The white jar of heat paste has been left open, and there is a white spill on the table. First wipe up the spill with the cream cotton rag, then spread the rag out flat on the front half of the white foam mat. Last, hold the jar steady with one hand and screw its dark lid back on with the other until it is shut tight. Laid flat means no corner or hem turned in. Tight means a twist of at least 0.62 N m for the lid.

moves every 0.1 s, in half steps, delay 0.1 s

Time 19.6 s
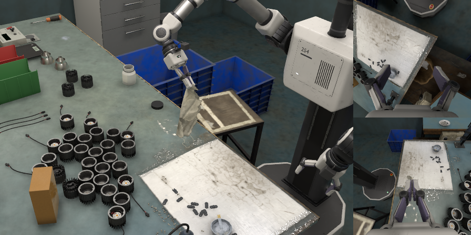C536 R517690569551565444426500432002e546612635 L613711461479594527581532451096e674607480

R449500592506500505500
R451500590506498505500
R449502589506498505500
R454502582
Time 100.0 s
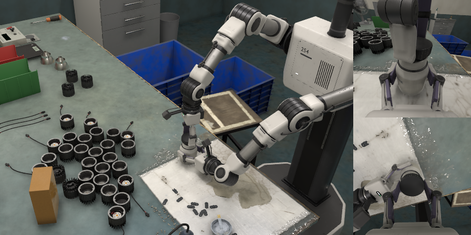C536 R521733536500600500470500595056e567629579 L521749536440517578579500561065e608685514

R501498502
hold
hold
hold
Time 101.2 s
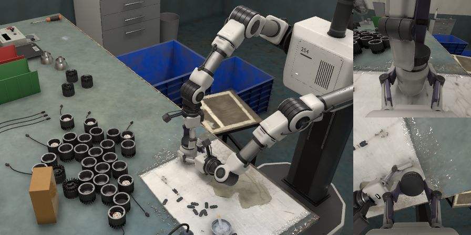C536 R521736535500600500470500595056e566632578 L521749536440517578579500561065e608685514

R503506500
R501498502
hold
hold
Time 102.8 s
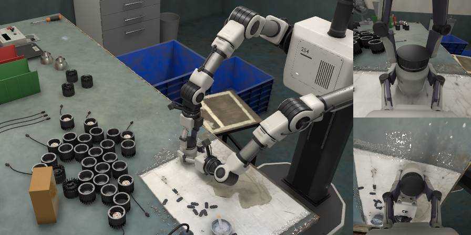C536 R521737536500600500575500566056e566632578 L521749536440518578579500561065e608685514

R503502500500612500500
R500502500500612500500
R500502500500612500500
R500500500500612500500
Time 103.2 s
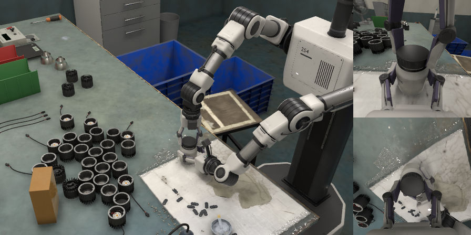C536 R521737536500600500600500490056e566632578 L521749536440518578579500561065e608685514

R501500502500610500500
R501502502498612501500
R501502502498612501500
R500502500500612500500
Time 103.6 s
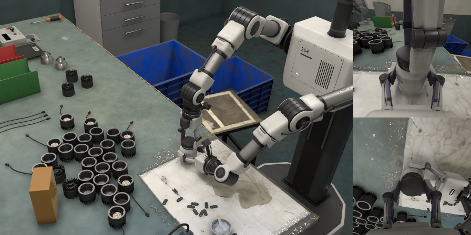C536 R521737536500600500562500421056e566632578 L521749536440518578579500561065e608685514

R500502500500610500500
R500502500498610501500
R501502502498612501500
R501502502500612500500
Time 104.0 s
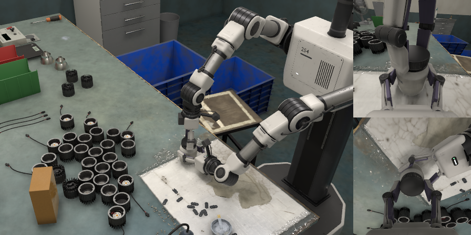C536 R521737535500600500487500401056e566632578 L521749536440518578579500561065e608685514

R501502502500614500500
R501502502498606501500
R501502502498588501500
R501502502500568500500
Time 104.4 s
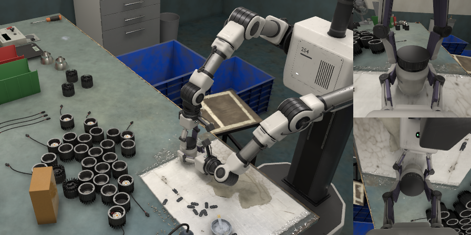C536 R521737535500600500424501435056e566632578 L521749536440518578579500561065e608685514

R501502502500552500500
R501502502498538501500
R501502502498524501500
hold
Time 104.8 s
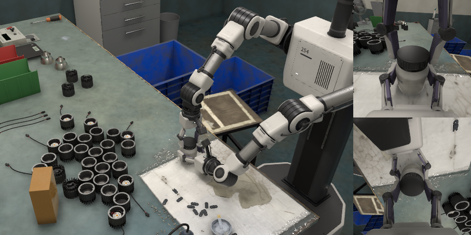C536 R521737535501600500410501456056e566632578 L521749536442518579581500559065e608686514

L503498500
hold
R501498502500500500500 L504498502500500500500
hold
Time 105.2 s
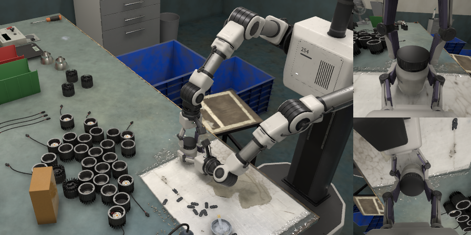C536 R521737535501600500410501456056e566632578 L521749536442518579581500559065e608686513

hold
hold
hold
hold
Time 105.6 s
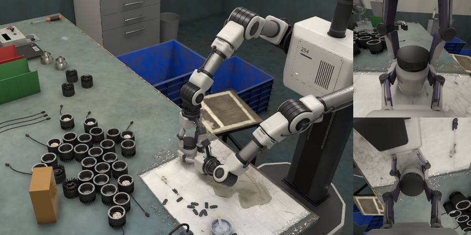C536 R521737535501600500410501456056e566632578 L521749536442518579581500559065e608686514

hold
hold
hold
hold
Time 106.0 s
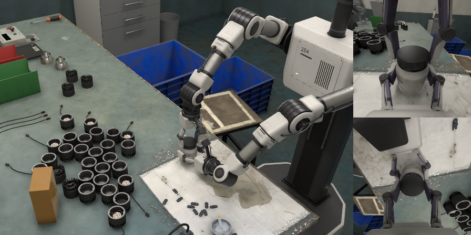C536 R521737535501600500410501456056e566632578 L521749536442518579581500559065e608686514

R501498502500500500539 L504498502500500500527
hold
hold
L503496500
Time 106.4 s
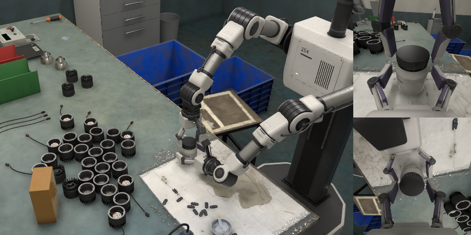C536 R521737535501600500410501456090e566632578 L521749536442518579581500559092e608686513

hold
hold
L504498502500500500504
R501490504500504500500 L503496500500498500500
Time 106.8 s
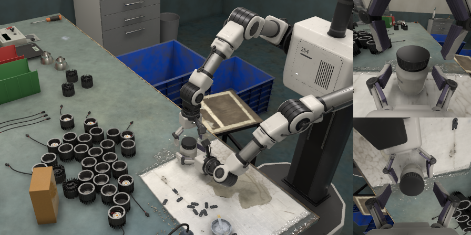C536 R521737535501600500410501456095e566632578 L521749536442518579581500559092e608686513

R496478508 L504496499500496500500
R486460521500490503500 L513490490500496500500
R477450535500470503500 L523484477
R471456542500442500500 L537472457
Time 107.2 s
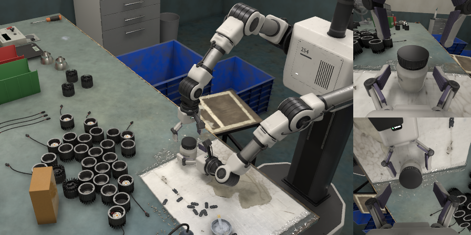C536 R518730539500600500414500449095e565627582 L523748533440518578579499561096e608682512

R470472543500420500500 L549462443497500500500
R477484533500406500500 L559452435495500496500
R487492520501400502500 L564446439492500493500
R496496511501396502500 L566442442488500491500
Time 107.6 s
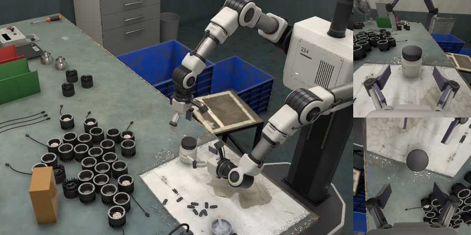C536 R513726546500600499462499407095e562624587 L534739521439522576578500562096e611665504

R498498507501396502500 L567440446487502490500
R499500506500398503500 L566438448487502490500
R499500506498398504500 L564438446487502490500
R500500503494400505500 L563440450487502490500
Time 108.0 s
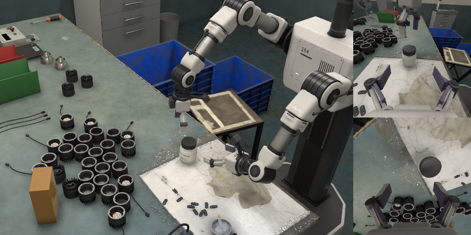C536 R512727547499600499537499407095e561623588 L547726509441533573578500563096e619645497

R500500500490400507500 L558446454487502490500
R503502500489400508500 L543458465490500493500
R503502500487398510500 L530470477492500493500
R508504497482404509500 L517484489496502495500
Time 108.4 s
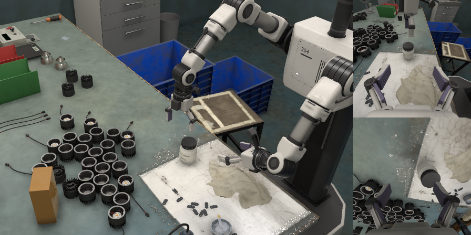C536 R512727547498599489590497456095e560621591 L557718501442541571577501563096e627633493

R514506492475416507500
R523508487470426503500
R529510483464434499500
R530524480466450498500
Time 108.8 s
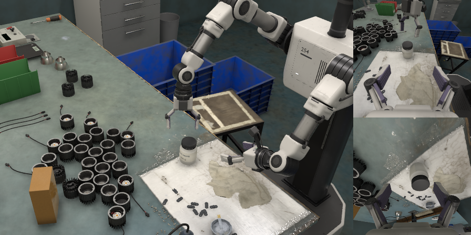C536 R516729544506595470599497511095e557621595 L557717501443542571578500563096e628632493

R526542478473466498500
R520560477486480498500
R513570475
R511570474
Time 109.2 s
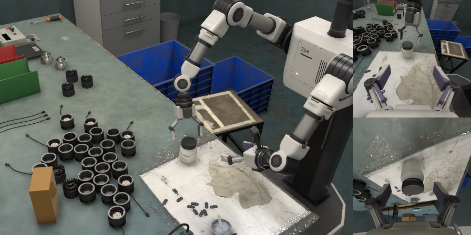C536 R520743538513591461596498528095e553630592 L557717501443542571578500563096e628632493

R511562479 L503498500
R511544484
R506530488
R505516494
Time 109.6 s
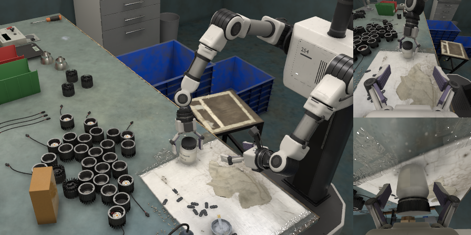C536 R521751535513591460596498528095e552639587 L557717501443542571578500563096e628632493

R503506498
L501498502
hold
hold
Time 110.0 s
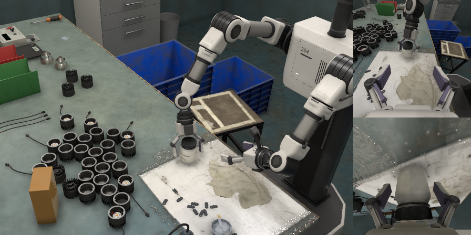C536 R521752534513591460596498528095e552640587 L557717501443542571578500563096e628632493

R501498502500500500460
R501498502500500500460
R502498503500500500460
hold
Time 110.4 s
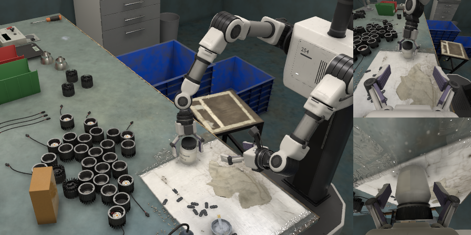C536 R521752534513591460596498528095e552640587 L557717501443542571578500563096e628632493

R503498500
hold
R503498500498500501460
R501500502498500501490
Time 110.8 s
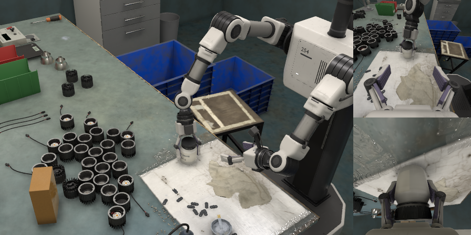C536 R521752534513591460596498528067e552640587 L557717501443542571578500563096e628632493

R501500502500500500490
R501500502500500500490
hold
hold
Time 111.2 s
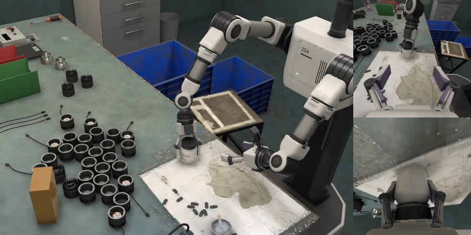C536 R521752534513591460596498528067e552640586 L557717501443542571578500563096e628632493

hold
hold
R498492507
R492482516
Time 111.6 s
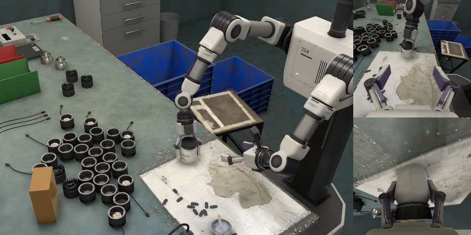C536 R521752535513591460596498528067e552640587 L557717501443542571578500563096e628632493

R481468532500504500500
R470458550500508500500
R457460575500514500500
R447472593500520500500
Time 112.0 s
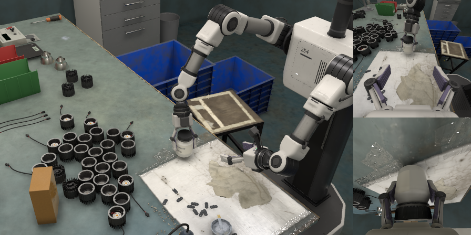C536 R515746544511591459597498522067e548634596 L557717501443542571578500562096e628632493

R440482606500526500500
R438488610500528500500
R436490614501530502500
R437490613501530502500
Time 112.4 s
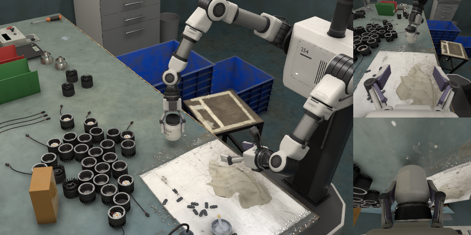C536 R502744567503590457600498503067e539630617 L557717501443542571578500563096e628632493

R437490613501530502500
R438490610503530500500
R438490610503532500500
R436488611501532502500
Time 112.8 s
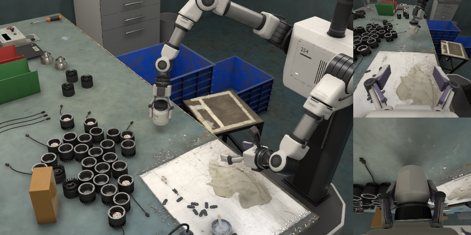C536 R487743593493590458598498479067e533632641 L557717501443542571578500563096e628632493

R436490611501532502500
R437492613501534502500
R437494613503538500500
R439496614503542500500
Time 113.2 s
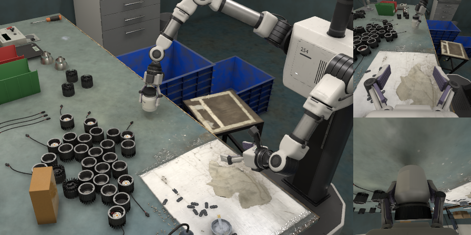C536 R475743614484590460591497459067e533636662 L557717501443542571578500563096e628632493

R439498612501544502500
R439498612501544502500
R440496613501544502500
R439496614503544500500
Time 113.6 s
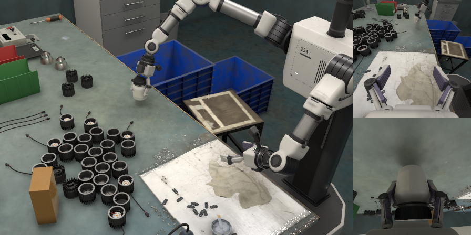C536 R462744638473590467574497433067e534643675 L557717501443542571578500563096e628632493

R439498614503544500500
R439496614502544503500
R440496616502544503500
R440496613501544502500
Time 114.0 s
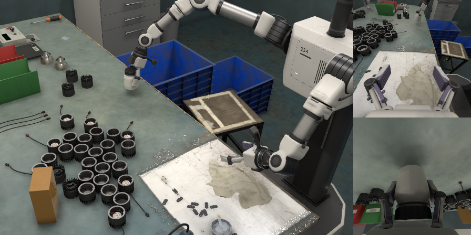C536 R449745662465591477550497413067e534650680 L557717501443542571578500563096e628633493

R445500602501542502500
R449506589502536503500
R459516561504526502500
R471524532502514503500
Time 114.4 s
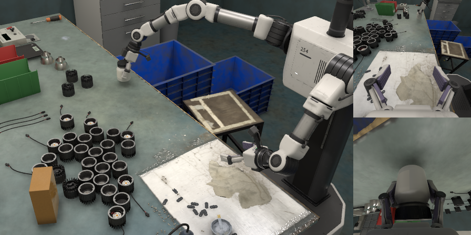C536 R438748681461591487527498404067e530663675 L557717501443542571578500563096e628632493

R484526509501506502500
R496520501
R500510497
R503500498
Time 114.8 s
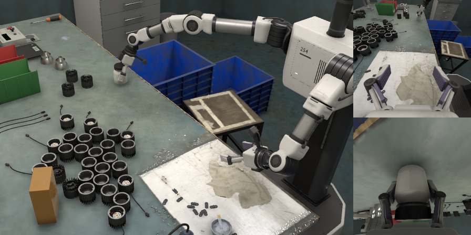C536 R435754682460591488524498403067e528673671 L557717501443542571578500563096e628632493

R507496500
hold
hold
R506492498
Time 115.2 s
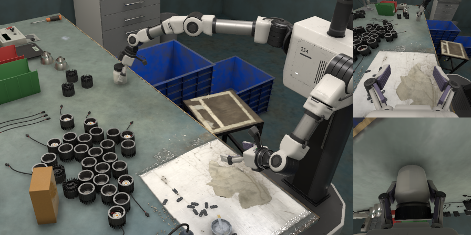C536 R435754682460591488525498403067e528674671 L557717501443542571578500563096e628633493

hold
hold
hold
hold
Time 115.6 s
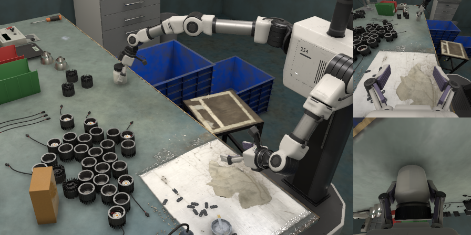C536 R435754682460591488524498403067e528674671 L557717501443542571578500562096e628633493

hold
hold
hold
hold
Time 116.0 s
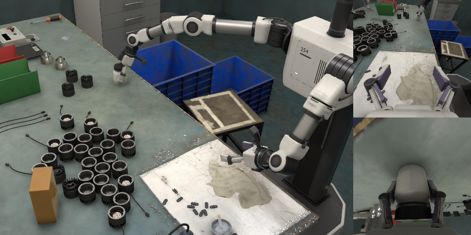C536 R435754682460591488524498403067e528674671 L557717501443542571578500563096e628633493

hold
R507492500500500500527
R507494500
hold
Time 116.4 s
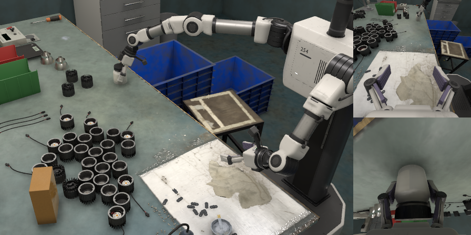C536 R435754682460591488525498403086e528674671 L557717501443542571578500563096e628632493

hold
hold
R507496500
R510492500501500502500
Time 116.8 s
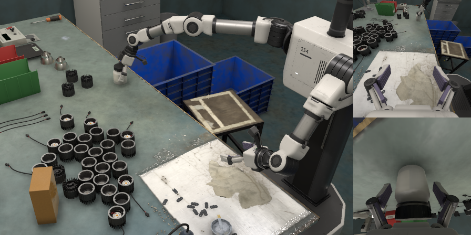C536 R435754682460591488525498403094e528674671 L557717501443542571578500563096e628633493

R517474502
R526450505503498500500
R534424505503496498500
R536406505502498493500
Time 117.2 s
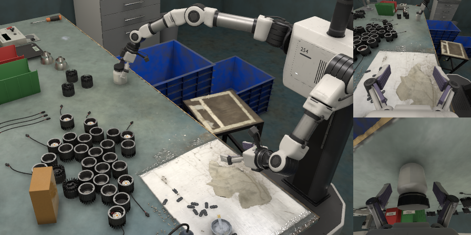C536 R439745682460591489526500403094e531660678 L557717501443542571578500562096e628633493

R532400506503500490500
R528400507503500488500
R524418505504500489500
R518442504504500492500
